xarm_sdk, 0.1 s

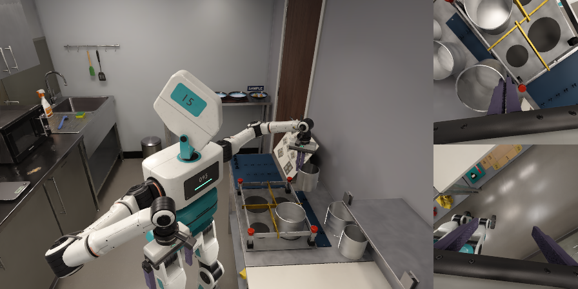R 330 -330 310, 0 0 -100, 0 -100 0, 128. L 318 566 247, 0 1 -100, -97 -24 0, 4. Base. Camera 781 -631 1046, -58 66 -47, 75 66 -1
right.set_servo_cartesian([329.7, -329.9, 310.4, -179.9, 0.0, 0.0])
right.set_gripper_position(850)
left.set_servo_cartesian([317.8, 565.6, 246.7, -179.8, 0.5, -75.9])
left.set_gripper_position(27)
base.move(0.0, 0.0, 0.0)

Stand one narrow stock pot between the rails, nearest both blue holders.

right.set_servo_cartesian([329.6, -330.3, 310.4, -179.9, 0.0, 0.0])
left.set_servo_cartesian([270.7, 539.2, 246.7, -179.9, 0.0, -75.8])
left.set_gripper_position(0)
